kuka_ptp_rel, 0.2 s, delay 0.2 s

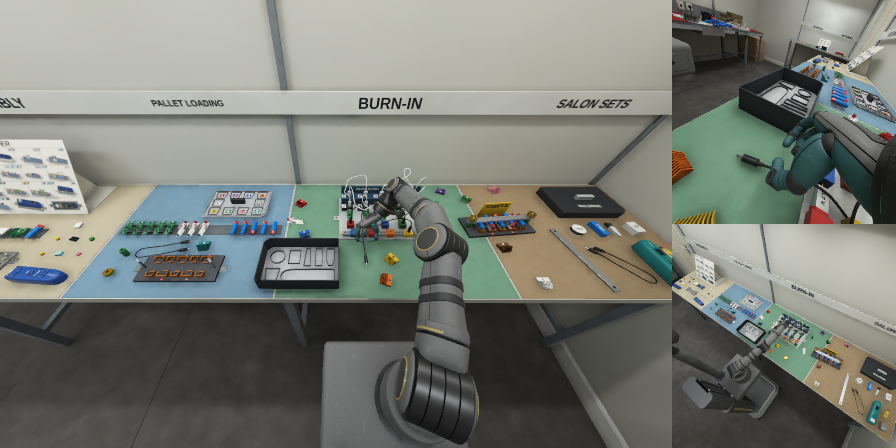R joints 20 73 38 46 1 94 -81, 504 52 57, -48 -2 -88, -4 100 0, 10, tips 14 23 90, 14 55 91, 5 36 62. Torso joints 547. Base. Head 0 48. Camera 19 159 697, 67 0 -74, 0 -100 0

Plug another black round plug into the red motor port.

PTP_REL {A1 2.12, A2 -0.67, A3 -0.09, A4 6.08, A5 -0.46, A6 -5.26, A7 -2.64}
